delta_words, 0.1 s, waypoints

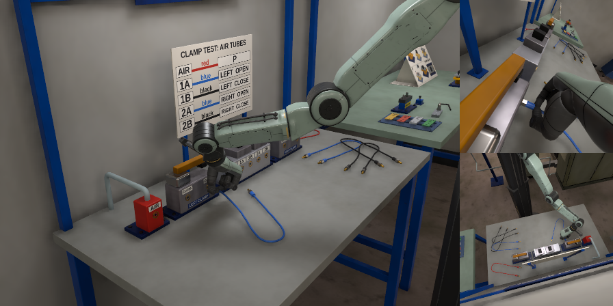R -52 641 1219, -20 98 6, 69 10 71, 0, tips 22 47 129, 25 64 130, 8 54 76, -13 52 68. Base. Camera 689, -1 38 92, 100 2 0

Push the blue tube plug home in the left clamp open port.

R right 4 near 4 tipaway 0 open 1t503520487i504480487m500500500r500499500 B500500500
